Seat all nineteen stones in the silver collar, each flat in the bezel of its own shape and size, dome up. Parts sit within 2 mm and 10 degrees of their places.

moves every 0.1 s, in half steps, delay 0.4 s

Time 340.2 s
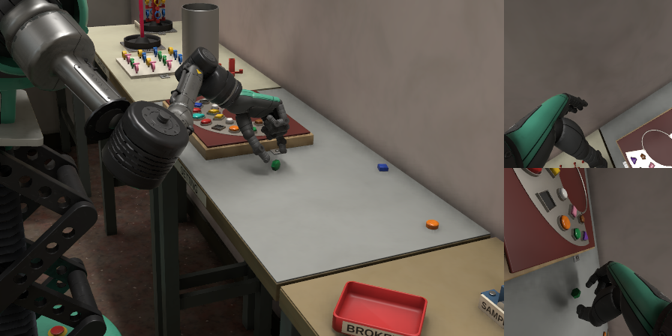C525 R516633551543583464564499577022t515521624i515573625m507544574r490540566l478539560e468593464 L508550635500600500408500461096t515512623i521394624m504394625r487393622l472396602e424549661

R509496495522498526500
R509498495521498528500
R507498494521496528500
R507498494522496526500
R509498493522498526500
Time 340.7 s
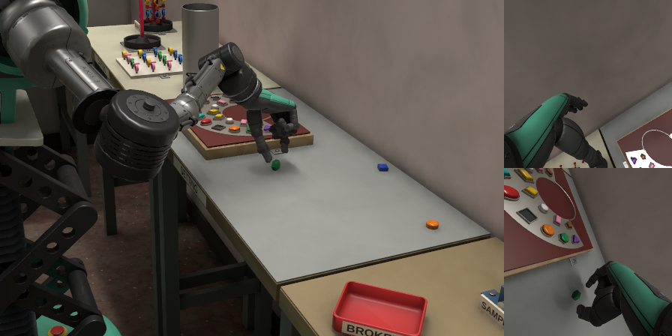C525 R517633550523596482562499578022t515521624i515573625m507544574r490540566l478539560e466587458 L508550635500600500408500461096t515512623i521394624m504394625r487393622l472396602e424549661

R509500495521498528500
R509498495519498527500
R509498495519498527500
R509500495521498528500
R509500495521496528500
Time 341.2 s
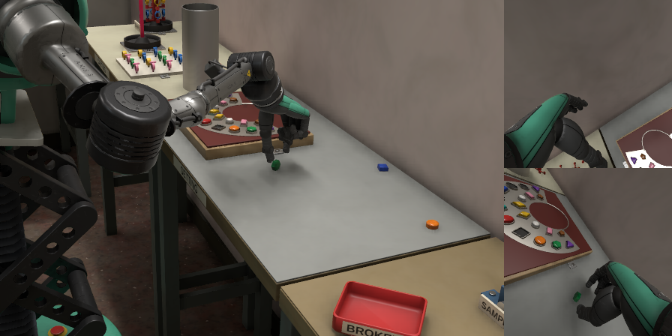C525 R519633549503600499561499579022t515521624i515573625m507544574r490540566l478539560e465583454 L508550635500600500408500461096t515512623i521394624m504394625r487393622l472396602e424549661

R509502495521496528500
R508502497519498527500
R508502497519498527500
R508502497520498525500
R509504495518498524500
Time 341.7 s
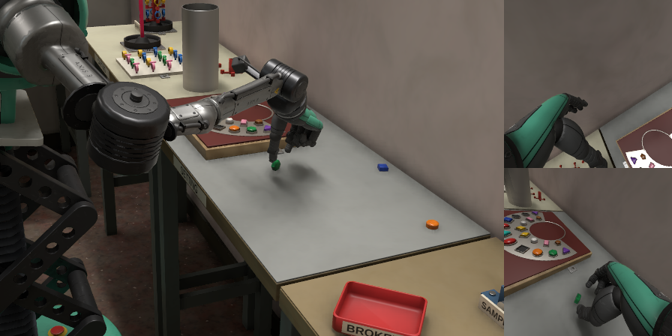C525 R520633549479596517560499580022t515521624i515573625m507544574r490540566l478539560e465583455 L508550635500600500408500461096t515512623i521394624m504394625r487393622l472396602e424549661

R506506496515498521500
R503506499511498515500
R501506498
hold
R500500500500500500500
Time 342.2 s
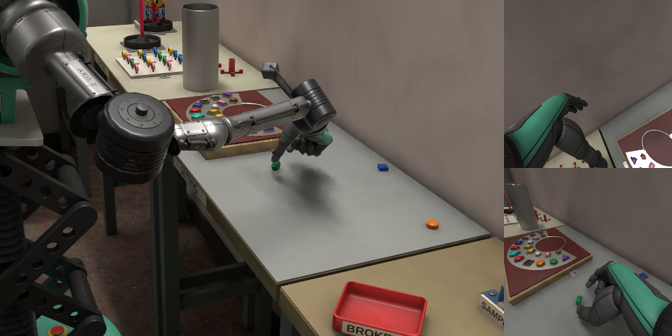C525 R521633548455583533558499581022t515521624i515573625m507544574r490540566l478539560e466589459 L508550635500600500408500461096t515512623i521394624m504394625r487393622l472396602e424549661

hold
hold
hold
hold
R496504499e500492494
R492510499500502500500e497494490
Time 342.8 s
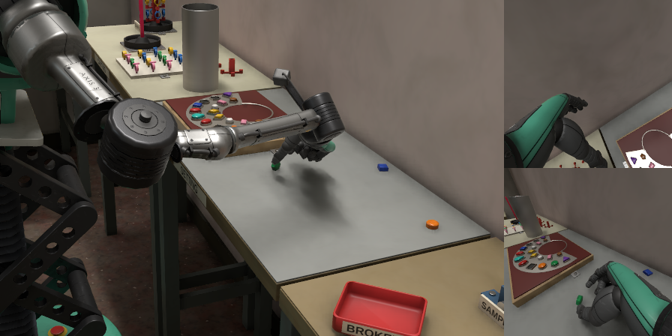C525 R521634548449578537557499582022t515521624i515573625m507544574r490540566l478539560e466591461 L508550635500600500408500461096t515512623i521394624m504394625r487393622l472396602e424549661

R488514502
R489516506500504500500
R491512505
hold
hold
hold
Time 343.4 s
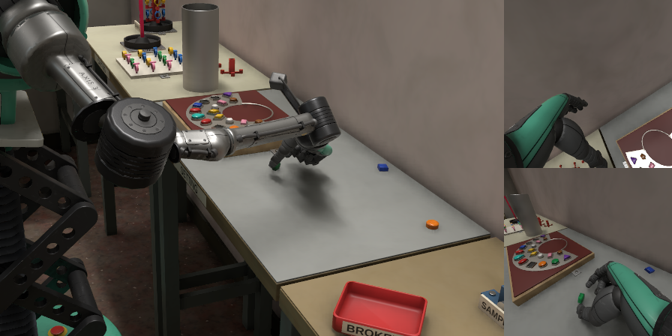C525 R520636548449578537558499581022t515521624i515573625m507544574r490540566l478539560e466590459 L508550635500600500408500461096t515512623i521394624m504394625r488393622l472396602e424549661

R497504503t500506500i500495500
R494510504t500511500i500489500
R494512504t500505499i500496499m500500499r500500499l501500499
R497508503t500501500i500499500m499500500r500500501l501500500
Rt500503500i500497500
Rt500503500i500496500r500501500
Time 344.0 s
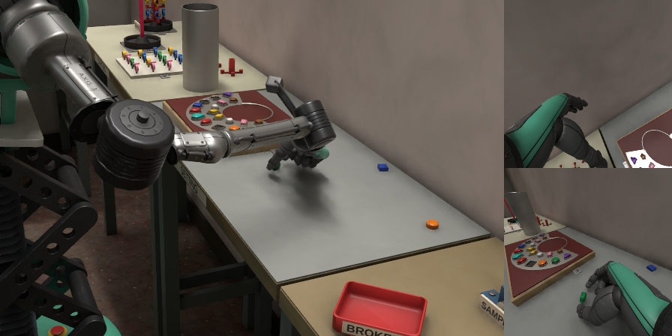C525 R519638549450578538559499581018t515524624i515570625m507544574r490540566l478539560e465591459 L508550635500600500408500461096t515512623i521394624m504394625r487393622l472396602e424549661

Rt500501500i500499500r500501500
Rt500502499i500498499
R500500500498500499500t500504499i500496499m500500498r500500498l500500498
R498498499496498494500m500500497r500500497
R497494501492498488500l500500497
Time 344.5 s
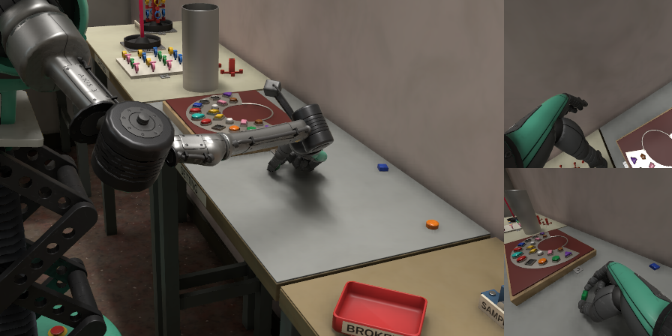C525 R518639550450578538559499581010t515529624i515564626m506544574r490540566l479539560e465592459 L508550635500600500408500461096t515512623i521394624m504394625r488393622l472396602e424549661

R497492503486498482500m500500497r500500497
R494490504482496476500m500500497l500501498
R494492504481496471500r500501498
R494492504479496470500
R493494506479496470500
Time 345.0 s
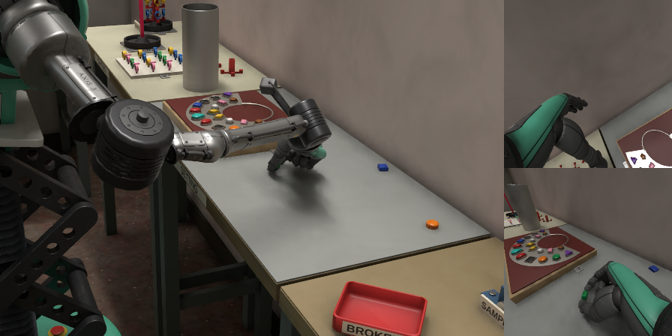C525 R518639550454582534558499581009t515530624i515564625m506544571r490541563l479539557e465591459 L508550635500600500408500461096t515512623i521394624m504394625r487393622l472396602e424549661

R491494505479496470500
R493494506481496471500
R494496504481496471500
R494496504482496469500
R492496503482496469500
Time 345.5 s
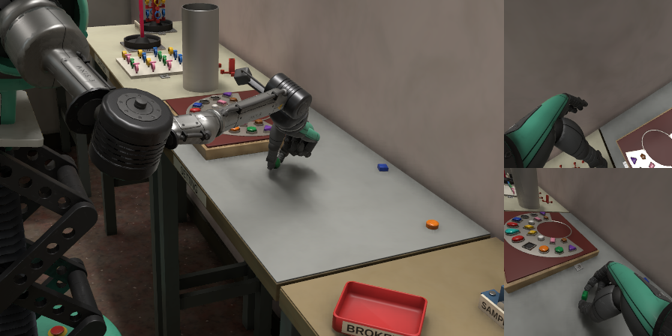C525 R518638550475595517555499584009t515530624i515564625m506544569r490541561l478540555e465586456 L508550635500600500408500461096t515512623i521394624m504394625r487393622l472396602e424549661

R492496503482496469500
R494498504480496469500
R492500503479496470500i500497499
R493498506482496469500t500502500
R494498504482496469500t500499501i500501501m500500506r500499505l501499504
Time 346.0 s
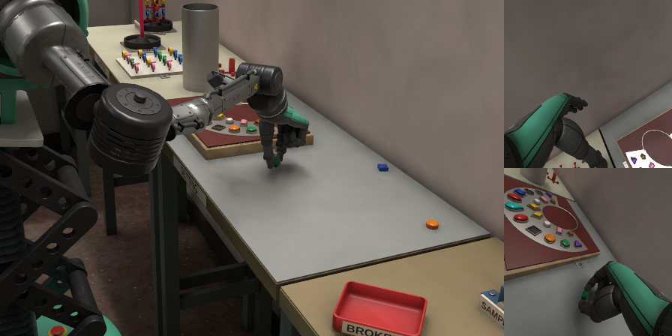C525 R517637551501600501552499586009t515530624i515564625m506544569r490541561l478540555e465584455 L508550635500600500408500461096t515512623i521394624m504394625r487393622l472396602e424549661

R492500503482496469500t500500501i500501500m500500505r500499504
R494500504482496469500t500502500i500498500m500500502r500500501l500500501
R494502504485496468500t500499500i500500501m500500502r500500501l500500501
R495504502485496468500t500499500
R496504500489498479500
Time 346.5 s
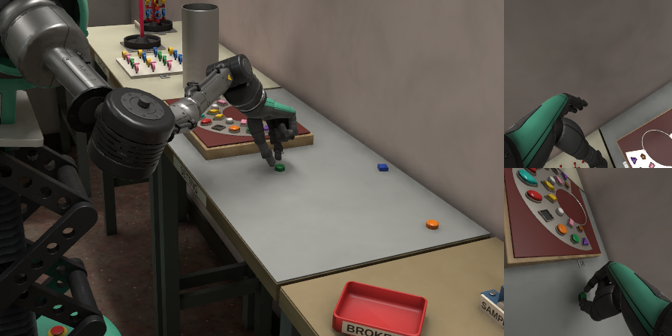C525 R517636551528595486548499588005t515533624i516561625m506543571r490541564l479539557e465586456 L508550635500600500408500461096t515512623i521394624m504394625r487393622l472396602e424549661

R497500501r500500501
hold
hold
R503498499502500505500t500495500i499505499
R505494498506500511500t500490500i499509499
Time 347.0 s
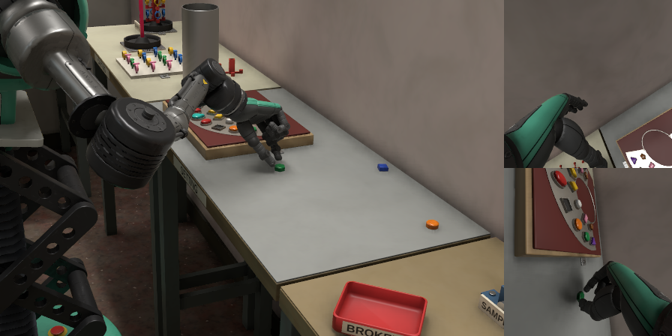C525 R516637551549584476545499589005t515532624i516562626m506543574r490540565l479539559e465590458 L508550635500600500408500461096t515512623i521394624m504394625r488393622l472396602e424549661

R508492497512500520500
R508492497513500527500i500506500
R510492497516500530500
R512492496516500530500
R512494496516500530500
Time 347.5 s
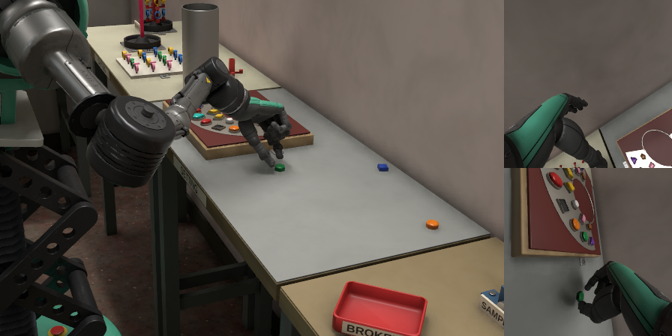C525 R517636551545587478546499589014t515526624i515567625m506543575r490540566l479539559e465589458 L508550635500600500408500461096t515512623i521394624m504394625r487393622l472396602e424549661

R510494495516502530500
R510496495516502530500
R510498495515500527500
R508502497513500522500
R504506500509500516500
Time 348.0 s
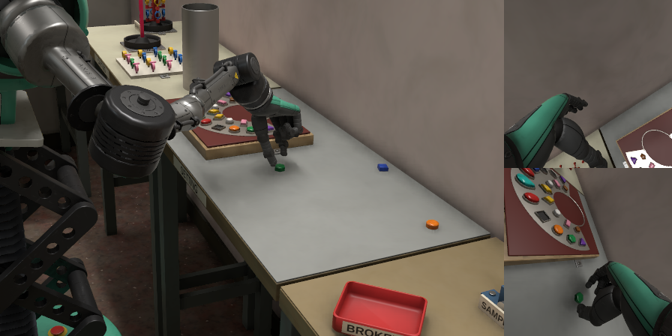C525 R519635551521597491546499589020t515522624i515571625m506543575r490540566l479539559e465585456 L508550635500600500408500461096t515512623i521394624m504394625r487393622l472396602e424549661

R502504501505500509500
hold
hold
hold
hold
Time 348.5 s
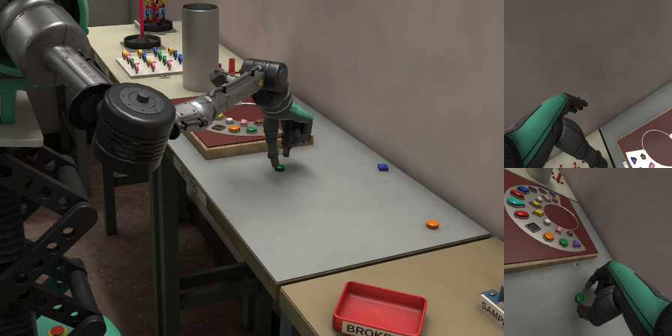C525 R520636551501600501547499588020t515522624i515571625m506543575r490540566l479539559e466584456 L508550635500600500408500461096t515512623i521394624m504394625r487393622l472396602e424549661

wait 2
R499510497500502500500t500505500i500496500
R497520497500504500500i500491500
R497522497500504500500t500505500i500494500
R498514499t500504500i500496500
Rt500504500i500497500
R500502500t500504500
Rt500504499i500496499m500500499r500500499
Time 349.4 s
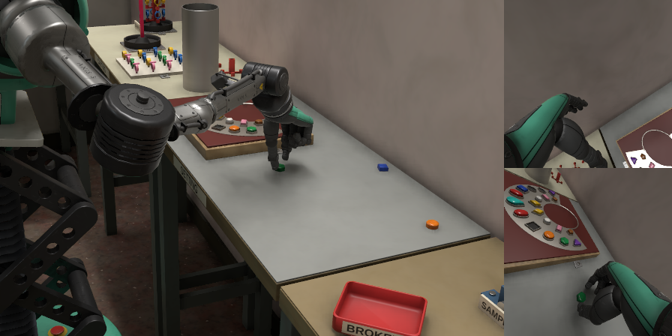C525 R520638550501600501548499588015t515526624i515568625m506543575r490540566l479539559e465584456 L508550635500600500408500461096t515512623i521394624m504394625r488393622l472396602e424549661

R500502500t500505499i500496499m500500497r500500497l500500498
R500500500i500496499
R500492500m500500497r500500497l500500497
R500482500m500500497r500500497
R500482500m500500497r500501498l500501498
hold
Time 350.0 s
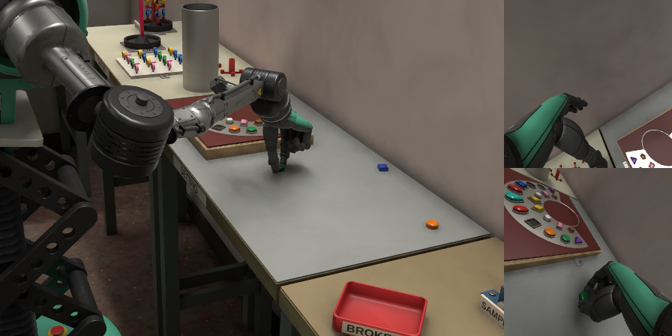C525 R519639550501600501549498587007t515530624i515562625m506543573r490540565l479539559e465585456 L508550635500600500408500461096t515512623i521394624m504394625r487393622l472396602e424549661

hold
hold
hold
hold
hold
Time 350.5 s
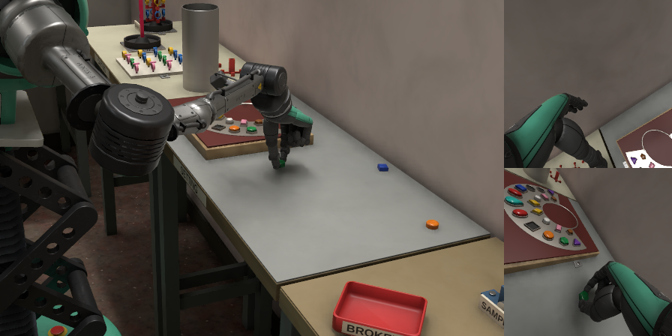C525 R519637550501600501549498587007t515530624i515561625m506544569r490541561l478540555e465584455 L508550635500600500408500461096t515512623i521394624m504394625r488393622l472396602e424549661

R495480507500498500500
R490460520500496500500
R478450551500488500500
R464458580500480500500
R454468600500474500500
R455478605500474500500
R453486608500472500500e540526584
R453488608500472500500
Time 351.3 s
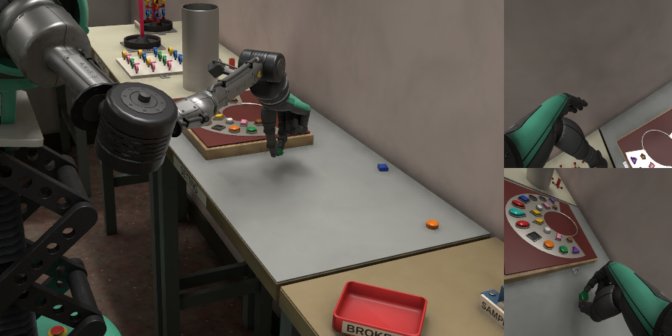C525 R518631555501600502546498589007t515530624i515561625m506544569r490541561l478540555e467584458 L508550635500600500408500461096t515512623i521394624m504394625r487393622l472396602e424549661

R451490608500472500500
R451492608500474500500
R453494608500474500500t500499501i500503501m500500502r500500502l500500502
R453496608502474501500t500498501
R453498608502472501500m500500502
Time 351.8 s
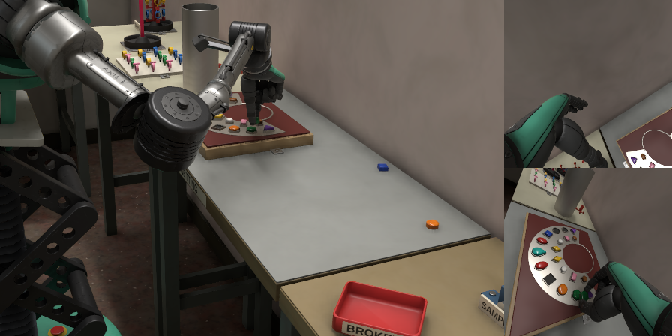C525 R507626579500600501526499597007t515530624i515561625m506544569r490541561l478540555e477592477 L508550635500600500408500461096t515512623i521394624m504394625r487393622l472396602e424549661

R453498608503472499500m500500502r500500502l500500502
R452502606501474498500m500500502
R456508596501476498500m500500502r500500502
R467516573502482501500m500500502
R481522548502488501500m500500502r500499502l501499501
